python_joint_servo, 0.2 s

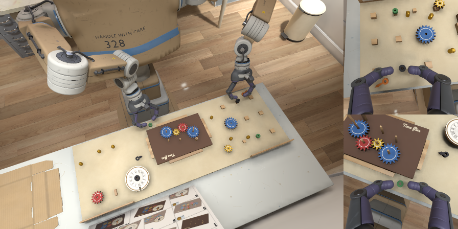R joints 103 -12 -120 119 -67 -34 -69, 335 -28 866, 47 16 -87, 33 -95 0, 27, tips 0 -22 130, 0 22 130. L joints 98 82 -118 131 -48 -31 -147, 362 399 877, 50 -4 -87, -8 -100 0, 28, tips 0 22 130, 0 -22 131. Torso joints 498. Base. Camera 700 -41 1651, -42 13 -90, 34 94 -2
right.servo_j([1.795, -0.211, -2.100, 2.083, -1.162, -0.586, -1.198])
right.gripper.move(0.027)
right.move_thumb(0.000, -0.022, 0.130)
right.move_index(0.000, 0.022, 0.130)
left.servo_j([1.717, 1.433, -2.051, 2.288, -0.841, -0.547, -2.573])
left.gripper.move(0.028)
left.move_thumb(0.000, 0.022, 0.130)
left.move_index(0.000, -0.022, 0.131)
torso.move(0.498)
base.move(0.000, 0.000, 0.000)

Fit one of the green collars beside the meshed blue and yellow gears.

right.servo_j([1.797, -0.212, -2.099, 2.088, -1.165, -0.585, -1.192])
right.move_thumb(0.000, -0.021, 0.129)
left.servo_j([1.715, 1.420, -2.050, 2.294, -0.846, -0.555, -2.555])
left.gripper.move(0.027)
left.move_thumb(0.000, 0.023, 0.130)
